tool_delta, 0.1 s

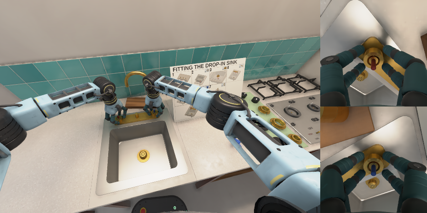R -33 531 425, 0 100 0, 96 0 -27, 30, tips 19 -23 131, 19 23 131, -19 23 131, -19 -23 131. L -229 531 383, 0 100 0, 51 0 86, 30, tips 19 23 131, 19 -23 131, -19 -23 131, -19 23 131. Base. Head -5 48. Camera 1443, 0 75 66, 100 0 0

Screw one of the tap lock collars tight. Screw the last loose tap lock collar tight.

R501500501500501499488t500506500i500494500m500495500r500505500 L499499499500500499490t500495500i500505500m500504500r500496500
